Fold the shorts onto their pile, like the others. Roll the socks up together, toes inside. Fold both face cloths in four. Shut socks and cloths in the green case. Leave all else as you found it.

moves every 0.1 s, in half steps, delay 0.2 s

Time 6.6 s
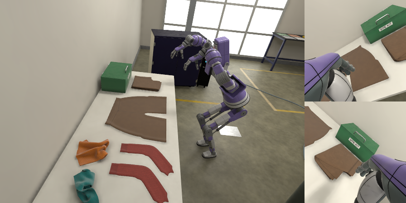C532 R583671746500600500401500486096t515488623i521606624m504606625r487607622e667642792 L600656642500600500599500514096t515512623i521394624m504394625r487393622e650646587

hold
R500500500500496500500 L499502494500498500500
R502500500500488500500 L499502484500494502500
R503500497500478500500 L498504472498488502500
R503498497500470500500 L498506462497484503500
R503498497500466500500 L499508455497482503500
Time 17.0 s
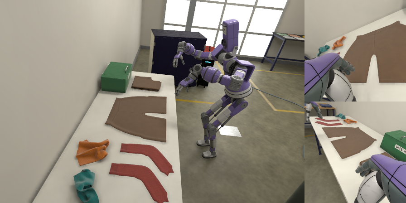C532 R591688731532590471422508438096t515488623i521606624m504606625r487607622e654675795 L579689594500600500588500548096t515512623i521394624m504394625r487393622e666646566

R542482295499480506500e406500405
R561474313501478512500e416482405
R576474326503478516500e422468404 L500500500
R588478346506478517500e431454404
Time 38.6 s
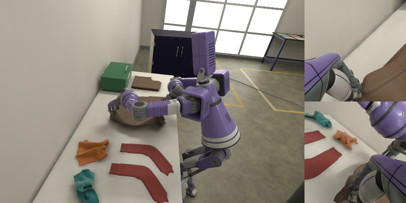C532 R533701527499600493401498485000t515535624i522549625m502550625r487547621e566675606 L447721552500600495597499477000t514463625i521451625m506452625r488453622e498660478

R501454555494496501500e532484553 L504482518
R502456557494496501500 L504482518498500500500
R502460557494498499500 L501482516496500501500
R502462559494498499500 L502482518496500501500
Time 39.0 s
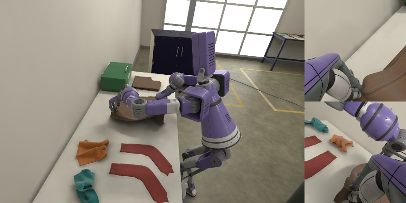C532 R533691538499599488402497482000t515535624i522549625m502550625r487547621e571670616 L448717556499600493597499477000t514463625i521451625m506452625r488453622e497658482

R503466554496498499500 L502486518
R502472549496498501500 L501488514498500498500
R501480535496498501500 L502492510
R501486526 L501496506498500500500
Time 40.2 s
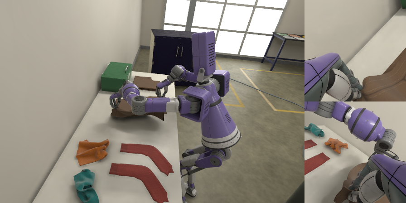C532 R533681554499599483402495480000t515535624i522549625m502550625r487547621e584668630 L449712560499599489597498477000t514463625i521451625m506452625r488453622e496656487

hold
B501499500
B503495500
B507489500
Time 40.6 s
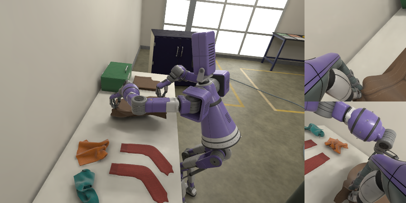C532 R533681554499599483402495480000t515535624i522549625m502550625r487547621e584668630 L449712560499599489597498477000t514463625i521451625m506452625r488453622e496656487

B511483500
B515478500
B517473500
B520468500
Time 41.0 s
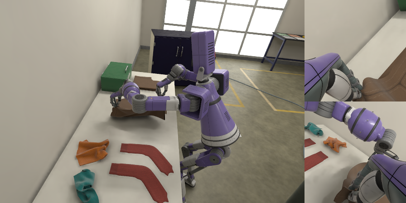C532 R534681560499599483402495480000t515535624i522549625m502550625r487547621e584668635 L449712566499599489597498477000t514463625i521451625m506452625r488453622e497656492

B522466499
B524465499
B525463500
B524463500
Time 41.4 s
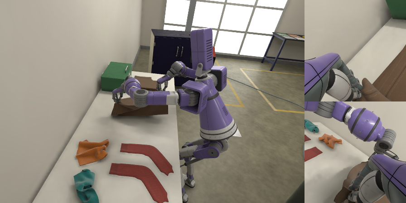C532 R535681576499599483402495480000t515535624i522549625m502550625r488547621e585668650 L450712582499599489597498477000t514463625i521451625m506452625r488453622e498656507

B523464500
B521467500
B520470500
B517474500
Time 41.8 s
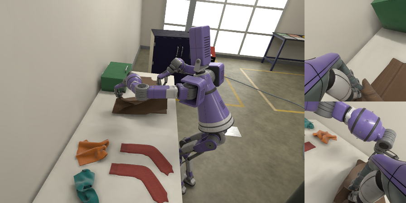C532 R536681594499598483402495480000t515535624i522549625m502550625r488547621e586668668 L451712601499599489597498477000t514463625i521451625m506452625r488453622e499656525

B514478500
B511483500
B507490499
hold
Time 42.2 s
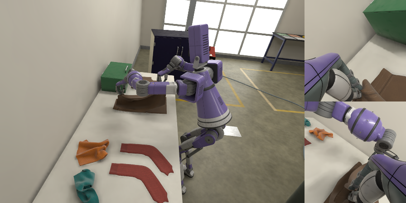C532 R537681607499598483402495480000t515535624i522549625m502550625r488547621e587668682 L452713613499599489597498477000t514463625i521451625m506452625r488453622e499656539

hold
hold
hold
hold
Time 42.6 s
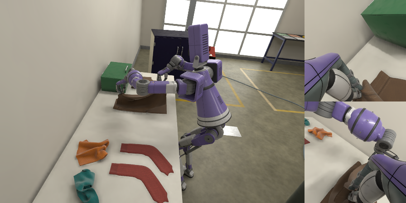C532 R537681608499599483402495481000t515535624i522549625m502550625r488547621e587668685 L452713615499599489597498477000t514463625i521451625m506452625r488453622e499656542

hold
hold
hold
hold
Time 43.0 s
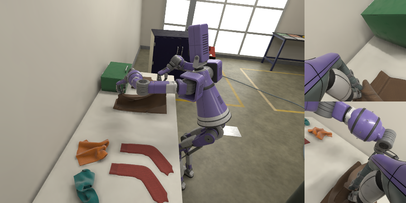C532 R537681608499599483402495481000t515535624i522549625m502550625r488547621e587668685 L452713615499599489597498477000t514463625i521451625m506452625r488453622e499656542

hold
hold
hold
hold
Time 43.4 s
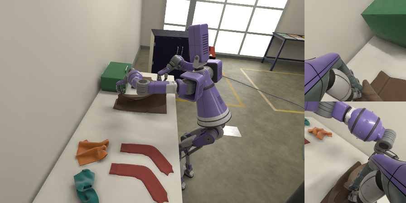C532 R537681609499599483402495481000t515535624i522549625m502550625r488547621e587668685 L452713615499599489597498477000t514463625i521451625m506452625r488453622e499656542

hold
hold
hold
hold
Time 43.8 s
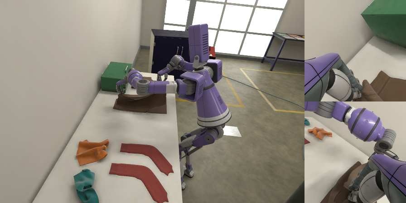C532 R537681609499599483402495481000t515535624i522549625m502550625r488547621e587668685 L452713615499599489597498477000t514463625i521451625m506452625r488453622e499656542

hold
R499500488 L501498494
R498500472 L499498488
R499500455500502500500 L499498478
R501498445 L499496474
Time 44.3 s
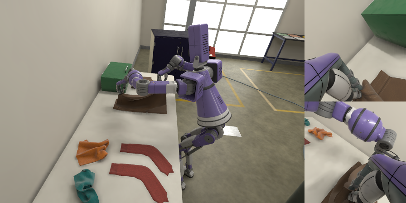C532 R537681607499598483402495481000t515535624i522549625m502550625r488547621e587668684 L452712614499599489597498477000t514463625i521451625m506452625r488453622e499656542

R500498443 L500496471
R500500441500502500500 L500496471
R502500440 L500496469
R504498440500502500500e461472459 L498494470
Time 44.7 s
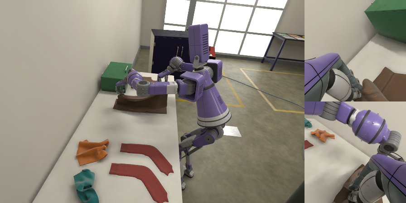C532 R536681596499599483402495482000t515535624i522549625m502550625r488547621e579666677 L452712609499599489597498477000t514463625i521451625m506452625r488453622e500656537

R504498440500502498500e463458463 L498496470
R505502446500504498500e469468462 L500496473
R507518464498504498500e483500477 L500496480498498500500
R507536486494502499500e504526499 L500498490494498499500
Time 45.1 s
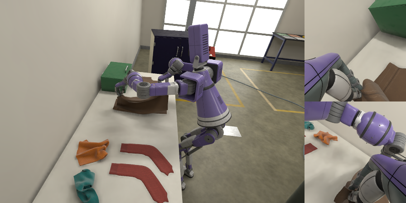C532 R537681583499599483401496483000t515535624i522549625m502550625r488547621e570661668 L452711603499599489597498477000t514463625i521451625m506452625r488453622e501656531

R509546512490500500500 L500502500492500500500
R510542529486500503500 L500500508492500500500
R511538543486500501500 L501508514490500500500
R509528551488500501500 L502508518492500502500
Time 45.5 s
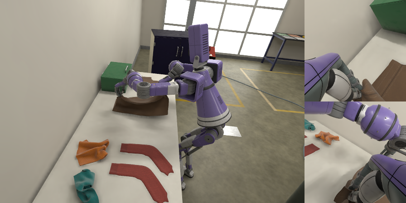C532 R539688582499598478401496485000t515535624i522549625m502550625r488547621e570664667 L452710601499599486597498477000t514463625i521451625m506452625r488453622e501655530

R505518552490500500500e561540548 L502508518494500501500
R502512547490500500500e555534539 L501508516494500501500
R501506535 L501506512
R501504524496500501500 L500504510498500500500
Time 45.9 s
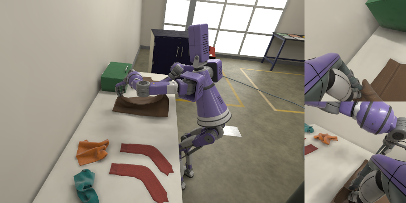C532 R540693591498595470401494486000t515535624i522549625m502550625r488547621e582674678 L452712604499598480597497478000t514463625i521451625m506452625r488453622e500656535

R501500512
hold
hold
hold
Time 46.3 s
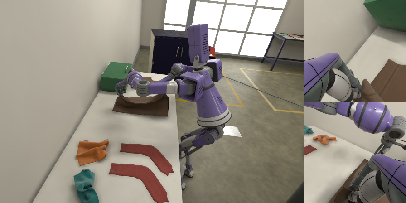C532 R540693596498594467401493486000t515535624i522549625m502550625r488547621e589677683 L452713606499598479597497478000t514463625i521451625m506452625r488453622e500656538

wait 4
R501506514496502499500 L499504506498500500500
R502512528492502500500 L501508512494500499500
R506518546488502501500 L502512520492500500500
R508522556485502499500 L501514524490500500500
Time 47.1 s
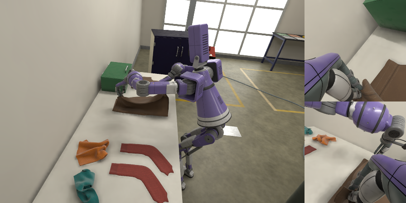C532 R540694597498594465401493487000t515535624i522549625m502550625r488547621e590677683 L452713606499598478597496478000t514463625i521451625m506452625r488453622e500656539

R507528560484502499500 L499516525488500501500
R504528558484502499500 L499516525488500502500
R504530558484502499500 L499516525490500502500
R504530558482502500500 L501516524490500500500
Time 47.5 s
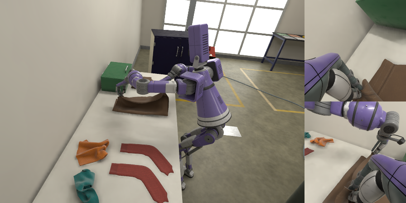C532 R541699608498590456401492489000t515535624i522549625m502550625r488547621e606682691 L452716611499596471597495478000t514462625i521451625m506452625r488453622e499657547

R504532558482502502500 L501516522490500500500
R504534556482502502500 L500518520488500502500
R504536556482502500500 L498520521488500502500e507502543
R503536554482500500500 L498520521490500500500
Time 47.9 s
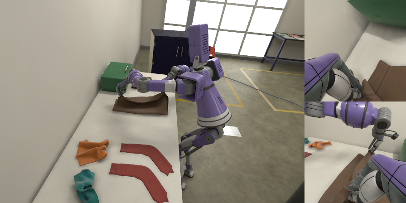C532 R542705620497583445401490491000t515535624i522549625m502550625r488547621e623684695 L452720615498593464597493479000t514462625i521451625m506451625r488453622e500659555

R504538556482500502500 L498518521490500500500
R503538553482500502500 L500520518490500500500
R503540553484500501500 L500522518490500502500
R503540553486500501500 L500522518490500502500
